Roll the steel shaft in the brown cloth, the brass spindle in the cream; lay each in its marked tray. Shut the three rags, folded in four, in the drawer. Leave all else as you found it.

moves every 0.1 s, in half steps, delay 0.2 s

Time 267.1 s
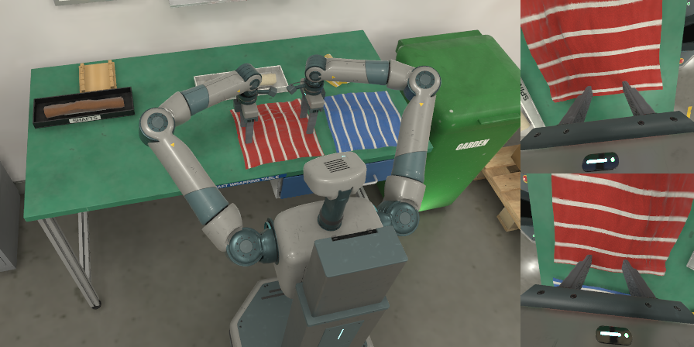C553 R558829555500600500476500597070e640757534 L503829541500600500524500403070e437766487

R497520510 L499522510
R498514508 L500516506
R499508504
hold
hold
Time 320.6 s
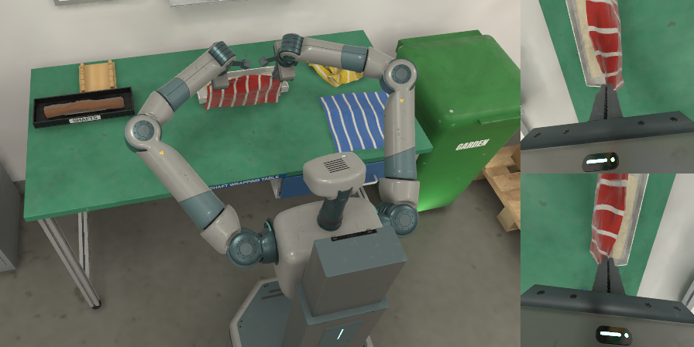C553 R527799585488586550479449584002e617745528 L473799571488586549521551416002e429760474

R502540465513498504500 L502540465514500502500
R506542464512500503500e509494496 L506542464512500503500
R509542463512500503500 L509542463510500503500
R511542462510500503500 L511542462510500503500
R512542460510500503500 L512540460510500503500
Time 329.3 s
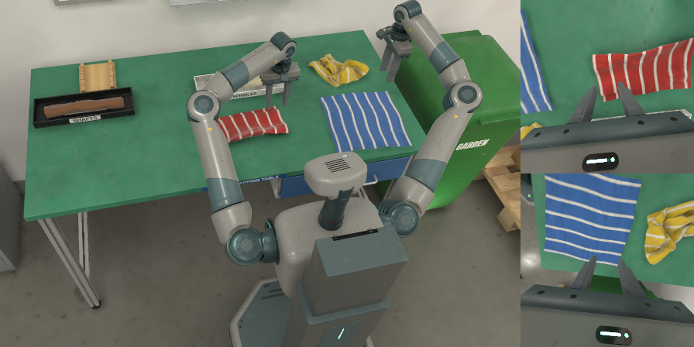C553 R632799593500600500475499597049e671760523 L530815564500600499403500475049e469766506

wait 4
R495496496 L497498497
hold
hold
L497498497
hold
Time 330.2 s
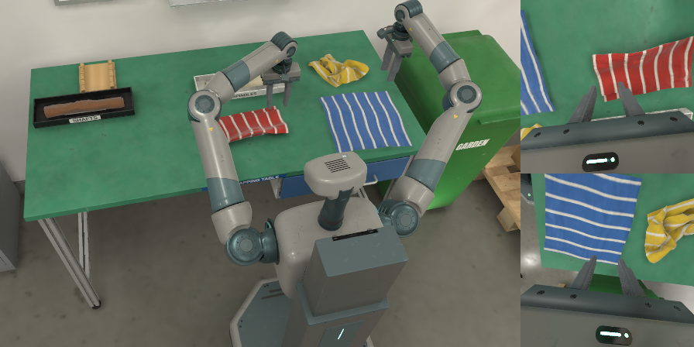C553 R632798593500600500476500597049e671760523 L530815564500600500403500476049e470766506

hold
L497508497
L495522496
L493546494
R497498497 L492564493
L490574493
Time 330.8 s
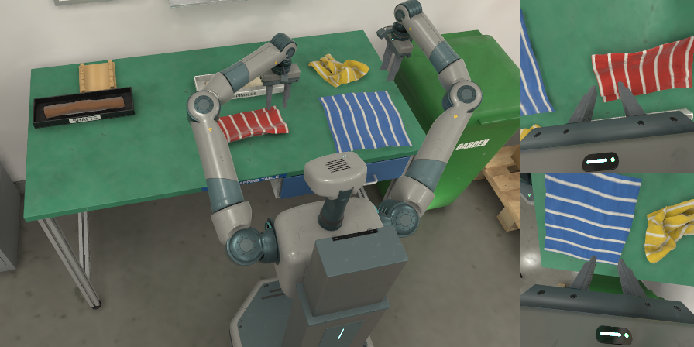C553 R632798593500600500476500597049e671760523 L529817564500600500403500476049e469766507

L492574493
L493564494
L497552495
L497536495
L499524498
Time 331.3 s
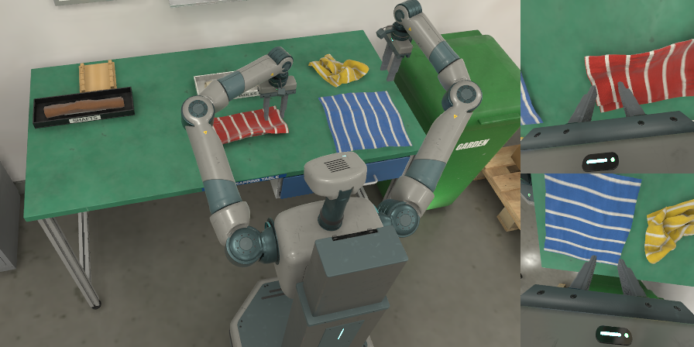C553 R632798593500600500476500597049e671760523 L528831563500600500403500476049e464774508

hold
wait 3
L499500498
L499502498
L499504498
L499506498
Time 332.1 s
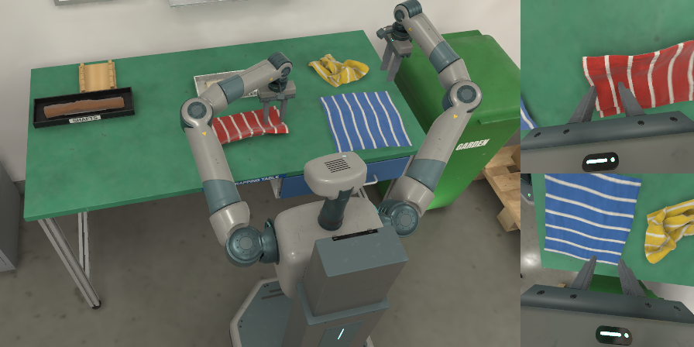C553 R632798593500600500476500597049e671760523 L528834563500600500403500476049e463776508

L499508498
hold
L499506498
L499504498500500500500
L497504497500500500495
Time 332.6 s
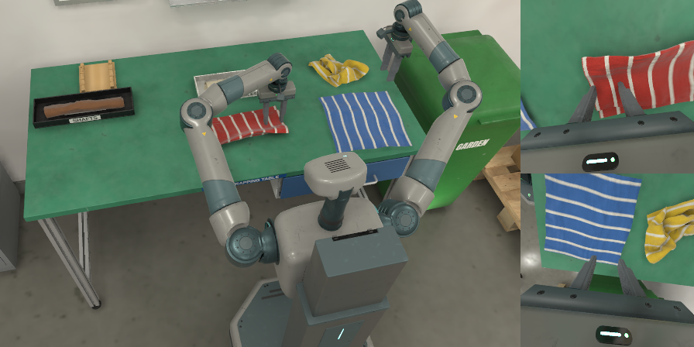C553 R632798593500600500476499597049e671760523 L528835563500600500403500476049e463777508

L495504496
L491504495500500500492
L489506495
L488504497499500502495
L488504497
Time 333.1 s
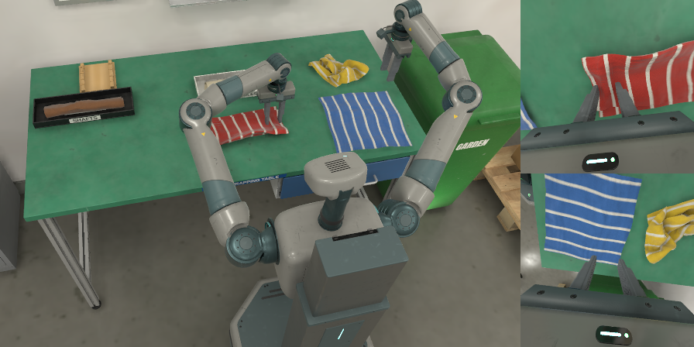C553 R632798593500600500476500597049e671760523 L528835563501600500403501476038e462777508

L488506497499500502495
L489506495
L489504495500500500494
L489504495
L489506495500500500494
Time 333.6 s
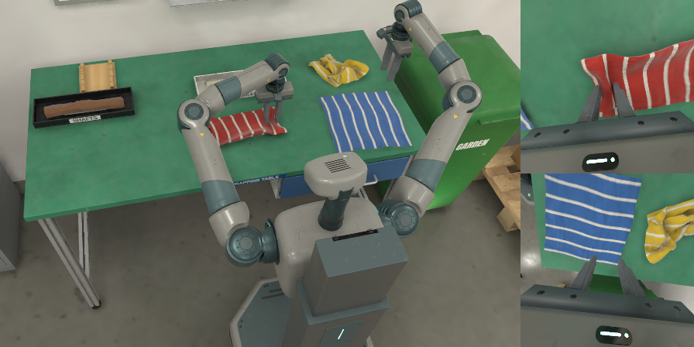C553 R632798593500600500476500597049e671760523 L526835562500600500403500476023e461777508

L489504495
L489504495499500502495
L488506497
L488506497499500502493
L487504496500500500493
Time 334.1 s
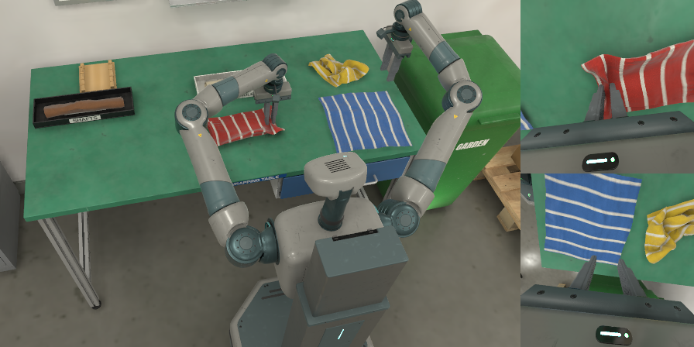C553 R632798593500600500476500597049e671760523 L524835562500600500403500476013e459777507

L487504496500500500495
L487506496500500500495
L491506495499500502495
hold
hold
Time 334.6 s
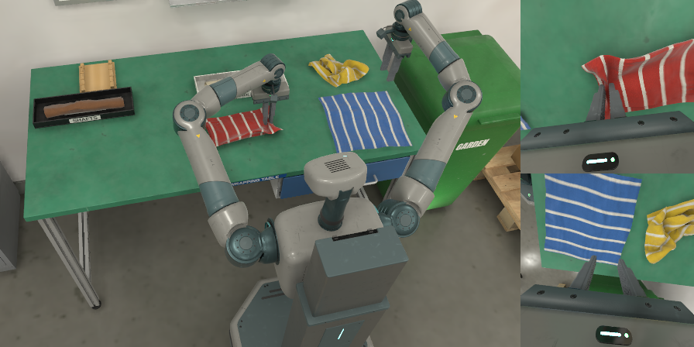C553 R632798593500600500476500597049e671760523 L522835562501600500403501476009e458777506

L497504497
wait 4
L497500497
L495494496
L493482496
L491468495
L489454495501500498500
L485444494
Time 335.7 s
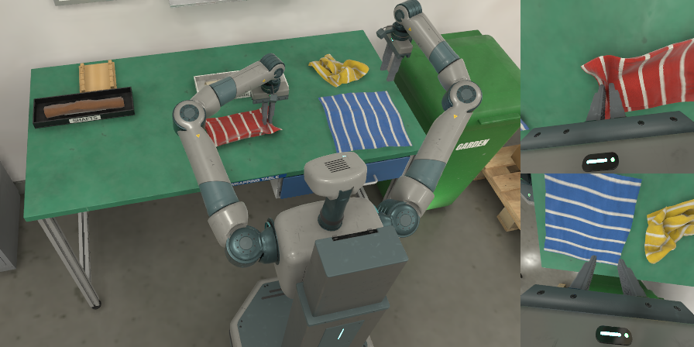C553 R632798593500600500476500597049e671760523 L522834561500600500403500475009e458777506

L481442492501500496500
L475442493501500496500
L471444492502500494500
L469446491502500492500
L468448489503500490500
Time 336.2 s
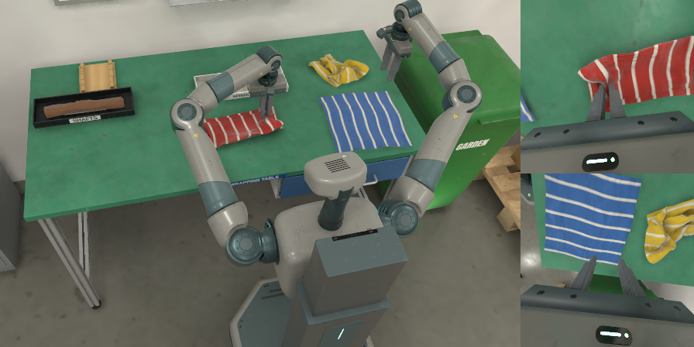C553 R632798593500600500476500597049e671760523 L519825561501600500403501476009e456773504

L466450488503500490500
L462456489503500488500
L460462488505500485500
L454474486504500480500e443510467
L451482483504500478500
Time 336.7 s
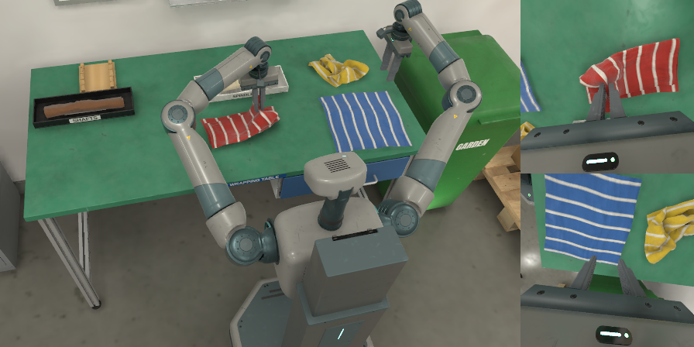C553 R632798593500600500476500597049e671760523 L513815559507600502403507476009e450770499

L449488483505500476500
L447494482505500474500
L448500485505500474500
L448508485507500475500
L452516486507500475500
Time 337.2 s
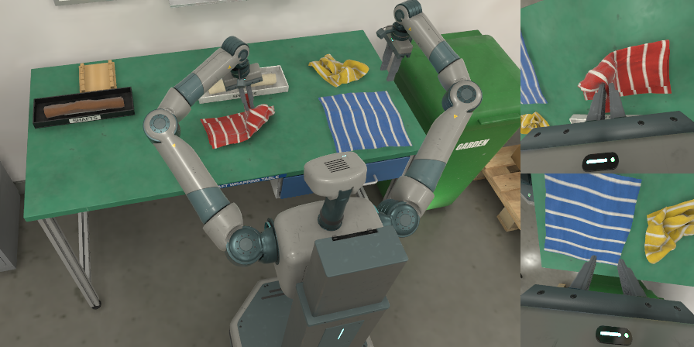C553 R632798593500600500476500597049e671760523 L504811557521598505405522476009e438773491

L455520485508500473500
L455526485506500473500
L456528485506500473500
L460526486505500476500
L466524488504500478500
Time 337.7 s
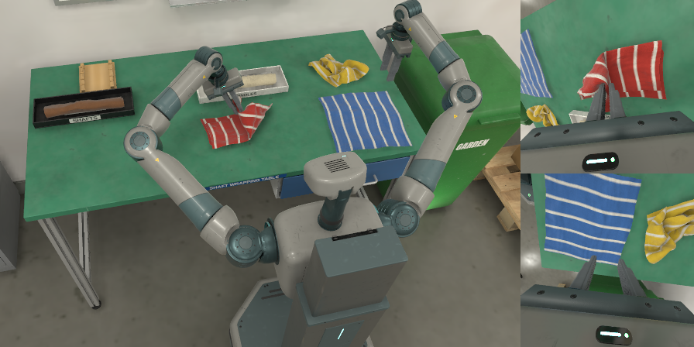C553 R632798593500600500476500597049e671760523 L495814554538592510411539478009e424783482

L474516490505500485500
L479512494503500488500
hold
L495502496
hold
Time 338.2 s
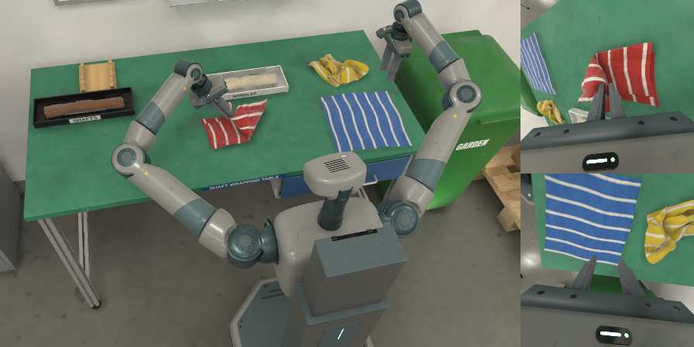C553 R632798593500600500476500597049e671760523 L488819552550586512417552479009e416792475

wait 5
L502498499
hold
hold
L504496499499500502500
L506494500499500504500
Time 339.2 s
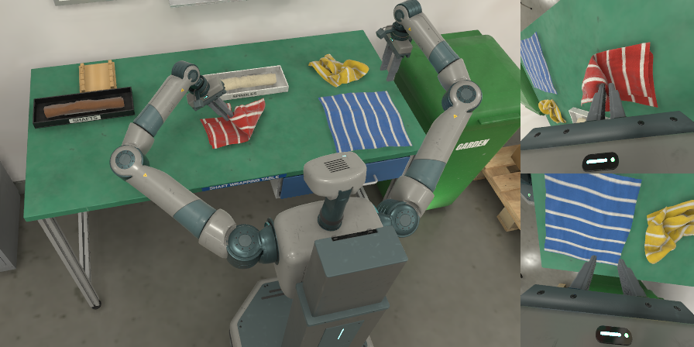C553 R632798593500600500476500597049e671760523 L487820552551585513418553479009e415793474

L514488502499500510500
L522484504497500516500e529466529
L531476507496500522500e543450540
L537472509495500526500
L541470508494500527500
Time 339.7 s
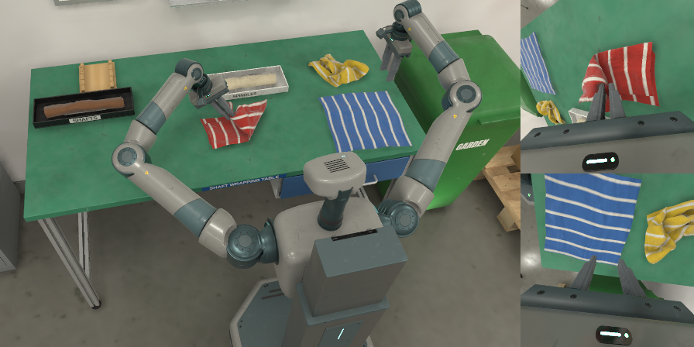C553 R631798593500600500476500597049e671760523 L489819553548587512416549479009e417791476

L541470508494500527500
L543474509494500527500
L543478510494500527500
L545488511494500527500
L547496510494500527500
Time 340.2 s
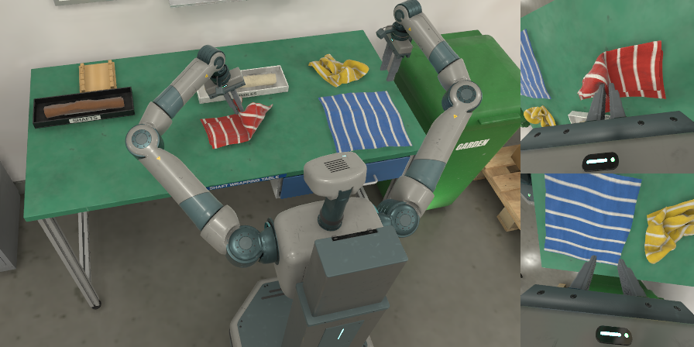C553 R632798593500600500476500597049e671760523 L497813555532594508408533477009e428780485

L549502510494500527500
L549508510495500526500
L549510510495500526500
L547514510495500524500
L547518512496500520500
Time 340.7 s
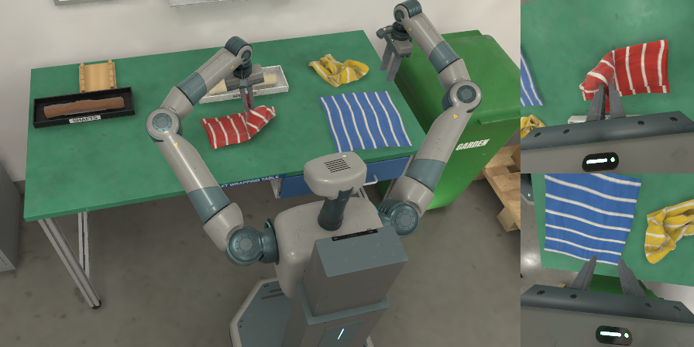C553 R632798593500600500476500597049e671760523 L507813557513599503404513476009e445771496

L545524509497500516500
L541534508497500510500e548502529
L538540507498500506500
L534544506
L532544505
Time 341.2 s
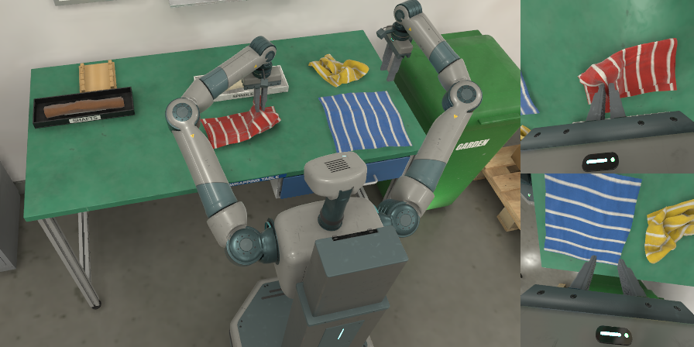C553 R632798593500600500476500597049e671760523 L515817560501600500403501476009e455769502

L528542504
L526540505
L520538504
L516536503
L512532501
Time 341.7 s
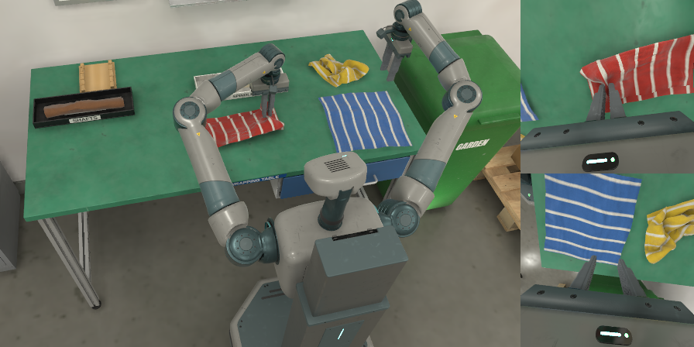C553 R632798593500600500476500597049e671760523 L521825561500600500403500476009e459772505

L508526500
L507520498
L504514499
hold
L501502498
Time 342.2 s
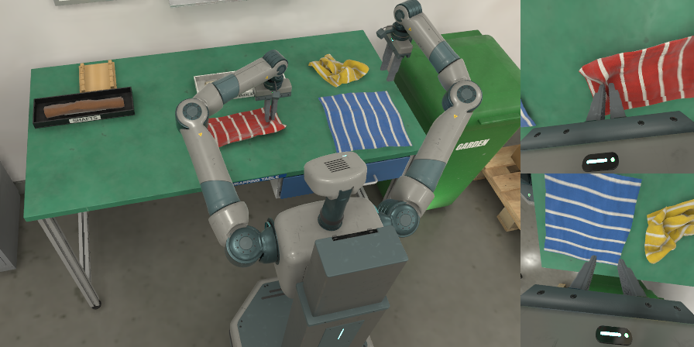C553 R632798593500600500476500597049e671760523 L524832562500600500403500476009e460776507

hold
hold
L498504499
L497510503
L497514503
L498514501500500500510
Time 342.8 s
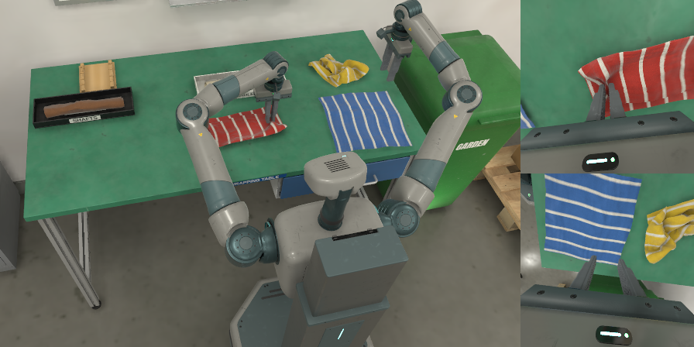C553 R632798593500600500476500597049e671760523 L525834562500600500403500476009e460777507

L502510501500500500508
L506506500500500500505
L508504500
L510504501500500500508
L512504501
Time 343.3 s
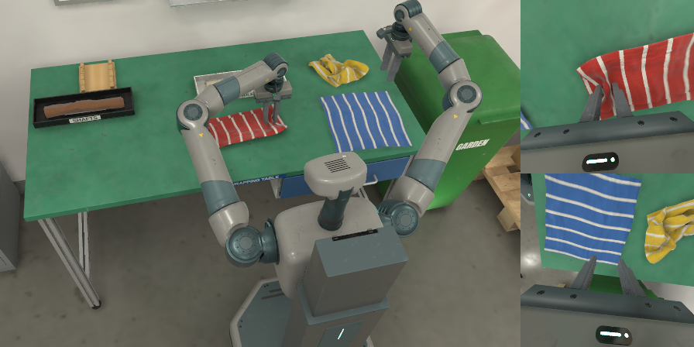C553 R632798593500600500476499597049e671760523 L525835563500600500403500476024e460778508

L512504501500500500509
L513504500
L513504500500500500508
L512504501
L512504501500500500509
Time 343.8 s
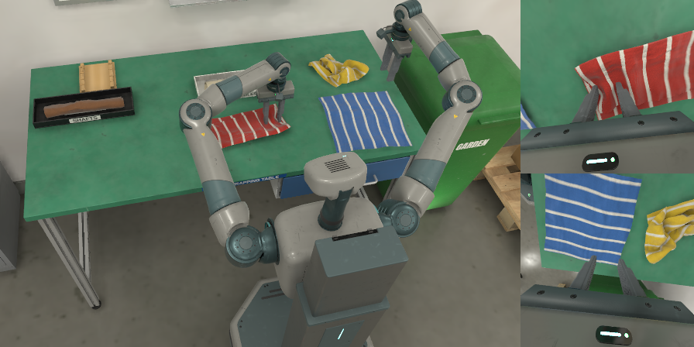C553 R632798593500600500476500597049e671760523 L527835563500600500403500476048e462778509

L512504501
L513504500
hold
hold
hold
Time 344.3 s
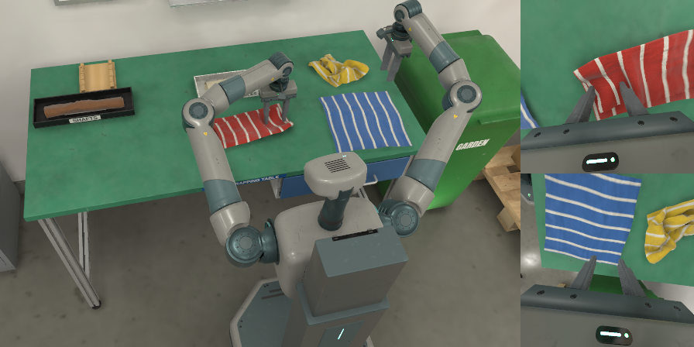C553 R632798593500600500476500597049e671760523 L530835564500600500403500476057e464778509

L501504498
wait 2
L499498498
L499490498
L499474496
L497458495
L488444492
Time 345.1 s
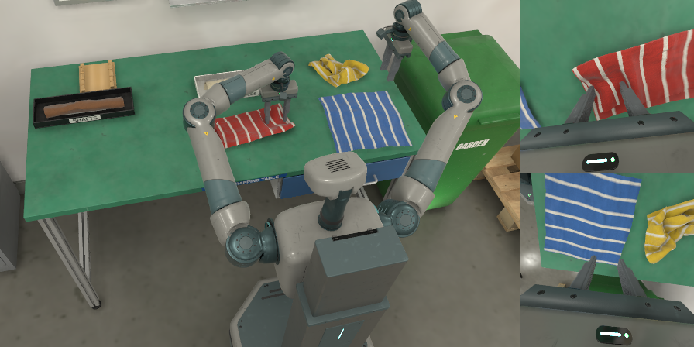C553 R632798593500600500476500597049e671760523 L530835564500600500403500476057e465778510

L474438488
L449436481e472466475
L428434475500500500503
L411436470
L407438469
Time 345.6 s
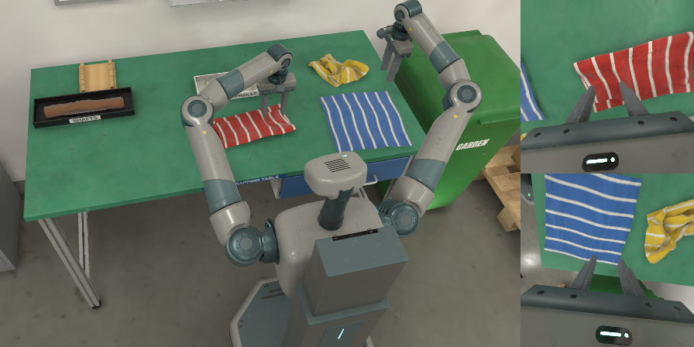C553 R632798593500600500476500597049e671760523 L526824563500600500403500476057e464773507

L420450474
L439462480
L464478487
hold
hold
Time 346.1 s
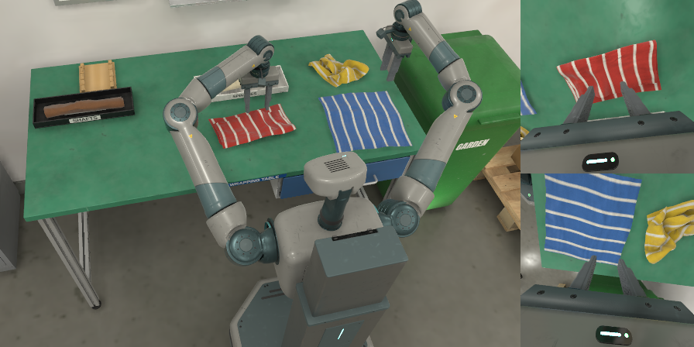C553 R632798593500600500476500597049e671760523 L511814558500600500403500476060e453768500

hold
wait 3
L500510494500498500500
L500526492500494500503
L501550488500490500500
L501568484500486500500
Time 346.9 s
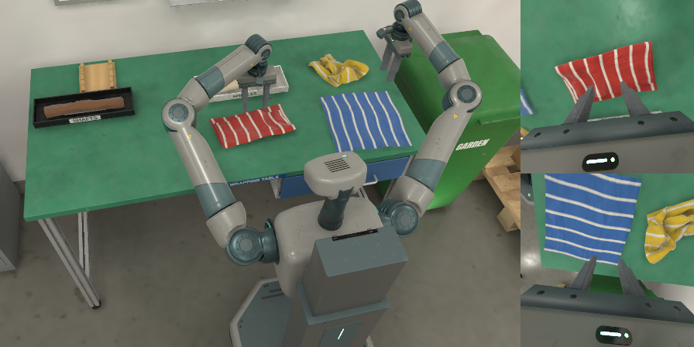C553 R632798593500600500476500597049e671760523 L510814557500600500403500475061e451768499

L501578482500484500500e479534502
L503578482501484498500
L502568486501488498500
L501556490500492500503
L500538494500496500500
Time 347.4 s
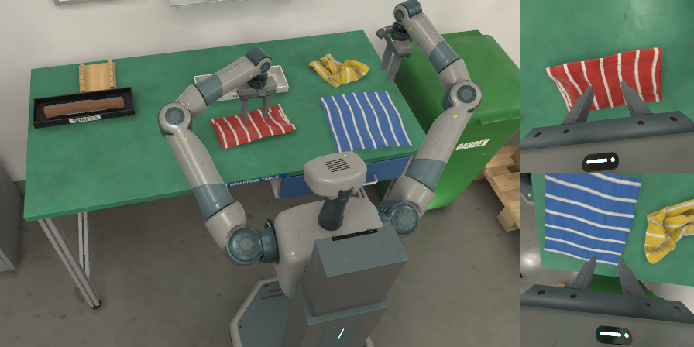C553 R632798593500600500476500597049e671760523 L510826555500600500405500467063e448773499

L499524496
L499514496
hold
L499502498
L499498498500500500497
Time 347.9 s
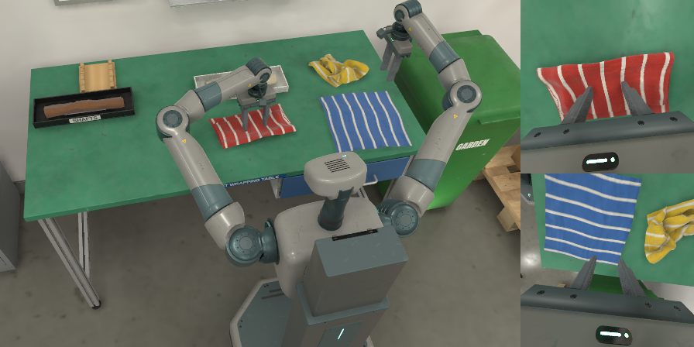C553 R632798593500600500476500597049e671760523 L510834554500600500407500464066e446777499

L499498498500500500496
hold
L501498498500500500503
hold
hold
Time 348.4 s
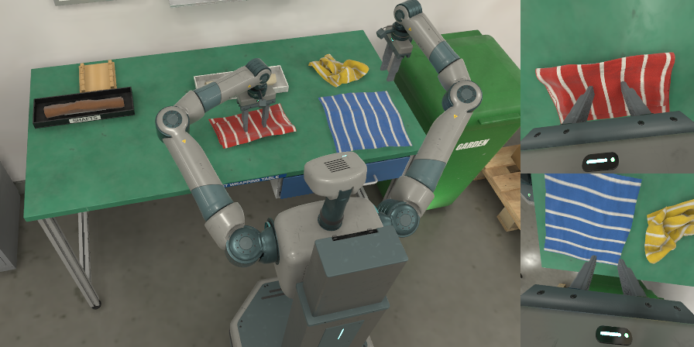C553 R632798593500600500476500597049e671760523 L510834554500600500407500464063e446777499

L499498498
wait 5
L497498497
hold
hold
hold
hold
